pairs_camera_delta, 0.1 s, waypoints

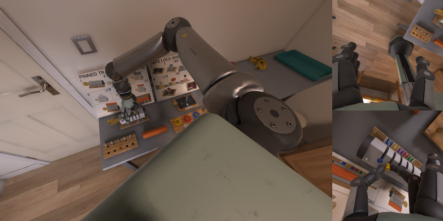R -211 5 725, 2 57 82, -47 73 -50, 10, tips 0 -15 145, 23 88 140, 0 12 146, -23 85 143. L -505 133 223, 0 56 83, 75 -55 37, 126, tips 0 76 145, 23 -74 147, 0 -74 147, -23 -74 147. Base. Head -41 56. Camera 691, 0 -56 -83

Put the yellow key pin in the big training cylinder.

R: position x=+0 y=-1 z=-2 grip=+9 thumb thumb_x=+0 thumb_y=-5 thumb_z=+0 index index_x=+0 index_y=+0 index_z=+0 middle middle_x=+0 middle_y=+4 middle_z=+0 ring ring_x=+0 ring_y=+0 ring_z=+0 | L: position x=+0 y=+0 z=+0 rotation rx=+0.0 ry=-0.1 rz=+0.0 | base forward=+0 left=+0 turn_left=+0.0 | head pan=+0.3 tilt=-0.3
